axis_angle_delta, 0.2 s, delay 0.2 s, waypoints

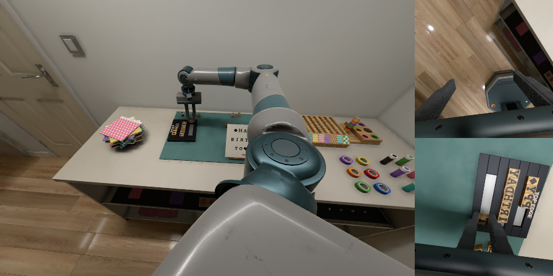R 562 -560 66, 0 0 -100, 82 58 0, 23. L 579 218 263, 0 0 -100, 0 -100 0, 128. Base. Head -55 46. Camera 102 -67 590, 40 -57 -72, -82 -57 0

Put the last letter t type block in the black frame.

right position: 0.2 0.1 -0.2; rotation: 0.01 -0.51 -0.86 1.0; gripper: 1.7
left position: 0.0 0.1 0.0; rotation: -0.74 -0.66 -0.16 0.1
base: 0.0 0.0 0.0
